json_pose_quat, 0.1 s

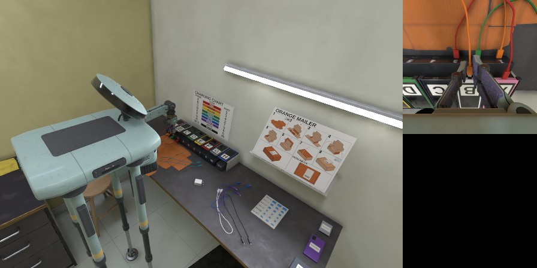R 727 378 865, 14 -1 -99, 0 100 -1, 11. Base. Camera -204 -777 1808, 63 56 -55, 70 -71 8
{"arm": {"position": [0.727, 0.378, 0.865], "rotation": [0.069, 0.000, 0.998, -0.003], "gripper": 0.011}, "base": [0.000, 0.000, 0.000]}

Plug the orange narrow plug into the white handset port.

{"arm": {"position": [0.736, 0.378, 0.866], "rotation": [0.070, 0.000, 0.998, -0.002], "gripper": 0.000}}
